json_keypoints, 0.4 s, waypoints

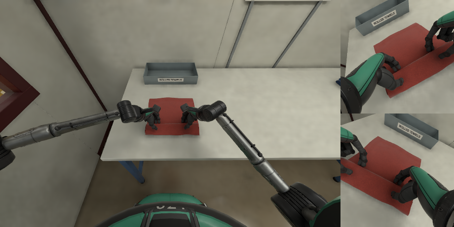R 468 -77 829, -13 29 -95, 99 8 -12, 28, tips 15 26 124, 24 68 125, 6 68 125, -10 40 66, -22 39 60. L 464 70 830, -13 -30 -94, -99 9 11, 28, tips 15 -25 124, 24 -68 125, 6 -68 125, -10 -40 66, -21 -39 59. Base. Head 0 46. Camera 114 0 1340, 64 0 -77, 0 -100 0
{"right": {"points": [484.5, -112.1, 943.1, 445.0, -79.1, 832.2, 492.0, -75.4, 826.7], "thumb": [15.2, 25.8, 124.2], "index": [23.7, 68.3, 125.3], "middle": [6.3, 68.2, 125.0], "ring": [-9.9, 40.2, 66.1], "little": [-21.6, 39.3, 59.6]}, "left": {"points": [480.3, 106.3, 943.1, 440.5, 72.5, 832.4, 488.2, 68.0, 827.1], "thumb": [15.2, -25.0, 123.9], "index": [23.6, -68.3, 125.3], "middle": [6.5, -68.0, 125.0], "ring": [-10.0, -40.3, 65.8], "little": [-21.3, -39.0, 59.4]}, "base": [0.0, 0.0, 0.000], "head": [-0.001, 0.799]}

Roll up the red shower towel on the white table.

{"right": {"points": [483.8, -112.1, 940.5, 445.1, -78.5, 829.5, 492.0, -74.6, 824.4], "thumb": [15.3, 25.6, 124.2], "index": [23.7, 68.4, 125.3], "middle": [6.3, 68.4, 125.0], "ring": [-9.8, 40.3, 65.8], "little": [-21.1, 39.5, 58.9]}, "left": {"points": [478.8, 106.0, 940.2, 439.8, 71.9, 829.3, 487.6, 67.7, 824.3], "thumb": [15.3, -25.0, 123.9], "index": [23.6, -68.4, 125.3], "middle": [6.4, -68.2, 125.1], "ring": [-10.1, -40.6, 65.4], "little": [-21.5, -38.8, 59.4]}, "base": [0.1, -0.1, 0.000]}
